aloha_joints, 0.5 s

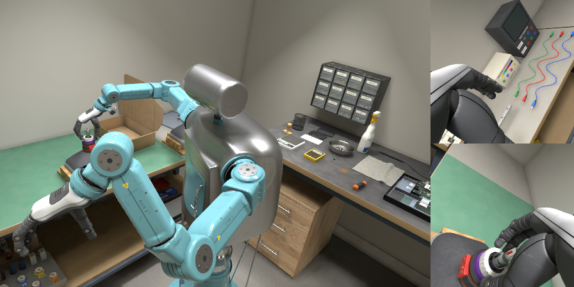R joints 129 91 -120 105 79 -56 19, 473 -490 211, -1 1 -100, 100 -3 -1, 44, tips 15 17 125, 24 77 126, 6 76 125. L joints 86 40 -22 90 51 -115 18, 551 352 420, 0 0 -100, -100 0 0, 96, tips 15 12 123, 21 -106 124, 4 -106 125. Torso joints 295. Base. Camera 492 863 909, -39 -80 -47, -92 37 12
[1.502, 0.707, -0.388, 1.569, 0.887, -2.009, 0.323, 1.00, 0.015, 0.012, 0.123, 0.021, -0.106, 0.124, 0.004, -0.106, 0.125, 2.244, 1.590, -2.087, 1.833, 1.377, -0.980, 0.334, 0.46, 0.015, 0.017, 0.125, 0.024, 0.077, 0.126, 0.006, 0.076, 0.125, 0.295, 0.000, 0.000, 0.000]

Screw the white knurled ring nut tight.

[1.502, 0.708, -0.387, 1.571, 0.887, -2.010, 0.323, 1.00, 0.015, 0.012, 0.123, 0.021, -0.106, 0.124, 0.004, -0.106, 0.125, 2.188, 1.561, -2.046, 1.672, 1.748, -0.950, -0.281, 0.36, 0.015, 0.024, 0.124, 0.024, 0.072, 0.126, 0.006, 0.073, 0.125, 0.294, 0.000, 0.000, 0.000]
